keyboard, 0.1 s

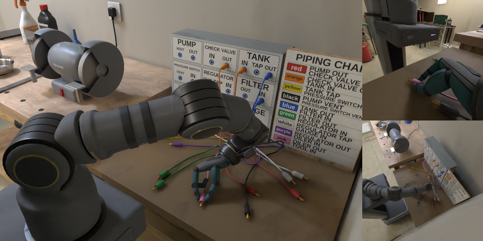R 50 540 529, -17 76 -63, -98 -6 19, 2, tips 16 27 104, 13 47 105, 6 37 58. Base. Camera 550, 0 51 86, 100 1 0

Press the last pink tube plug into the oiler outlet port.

> r1 x2
